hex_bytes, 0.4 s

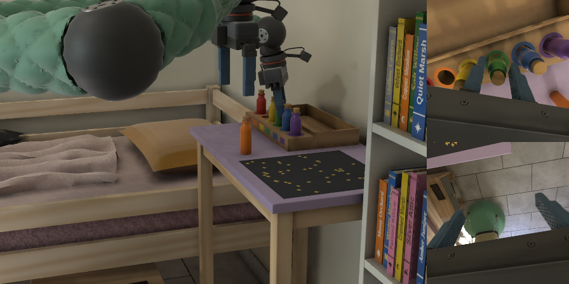R 41 233 1231, 0 100 0, 35 0 -94, 110. L 179 394 1690, 17 98 -4, -23 0 -97, 36. Base. Camera 1249, 0 27 96, 100 1 0

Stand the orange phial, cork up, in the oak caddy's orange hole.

8008008008008008000007F29835288017A87FFAB4800800800
